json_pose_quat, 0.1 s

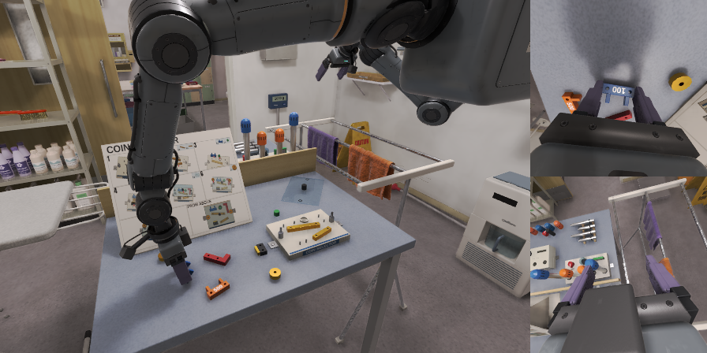R 608 -71 419, 70 0 -72, 0 -100 0, 94. L 201 629 27, 1 -14 -99, 100 9 0, 54. Base. Camera -359 627 547, 83 -35 -45, -39 -92 -2
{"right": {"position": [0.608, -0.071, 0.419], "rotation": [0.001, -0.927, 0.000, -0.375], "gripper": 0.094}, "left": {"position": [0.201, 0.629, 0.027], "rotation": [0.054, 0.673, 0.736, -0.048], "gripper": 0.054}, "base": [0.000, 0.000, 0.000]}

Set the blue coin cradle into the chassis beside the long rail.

{"left": {"position": [0.201, 0.632, 0.025], "rotation": [0.113, 0.667, 0.729, -0.101], "gripper": 0.044}}
